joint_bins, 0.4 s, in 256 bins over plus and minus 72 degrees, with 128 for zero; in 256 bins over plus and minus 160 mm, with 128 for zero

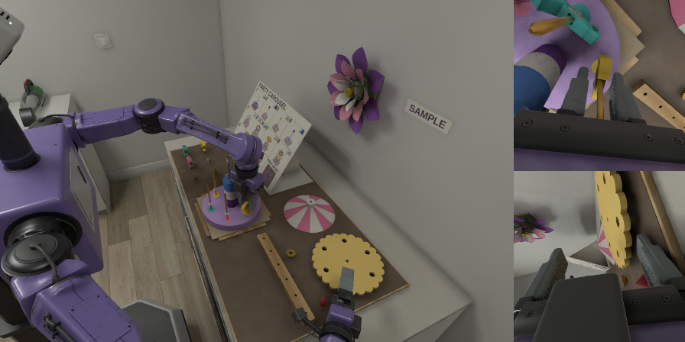R joints 78 68 71 61 37 -59 -13, 643 -440 69, 73 66 -18, -13 -12 -98, 94. L joints 96 -5 81 55 -47 -104 -62, 550 -79 93, 0 0 -100, 44 -90 0, 30. Torso joints 742. Camera 280 -686 755, 35 70 -63, 89 -45 -1

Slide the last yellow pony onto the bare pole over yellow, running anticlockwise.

128 128 128 128 128 128 128 255 133 128 129 127 134 123 130 82 128
